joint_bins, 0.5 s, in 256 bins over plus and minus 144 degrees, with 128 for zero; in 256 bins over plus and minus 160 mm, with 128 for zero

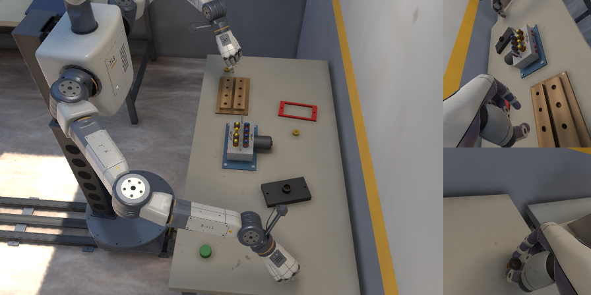R joints 70 45 -85 49 61 -38 65, 748 -454 20, 20 24 -95, 76 -64 0, 8, tips 15 30 125, 15 63 126, 6 43 74, -10 40 66, -22 39 59. L joints 73 82 -77 126 87 -48 -27, 458 271 150, 24 11 -97, -42 91 0, 14, tips 15 -26 124, 15 -67 126, 6 -43 74, -10 -41 66, -21 -39 59. Torso joints 722. Base. Camera 628 -946 1144, -11 63 -77, 99 17 0

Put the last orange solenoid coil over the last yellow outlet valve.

129 131 128 139 122 123 137 0 129 133 127 129 123 126 128 128 125 128 128 124 128 128 125 128 128 128 128 128 128 128 38 128 128 128 128 128 128 128 128 128 128 128 128 128 128 128 128 128 128 128
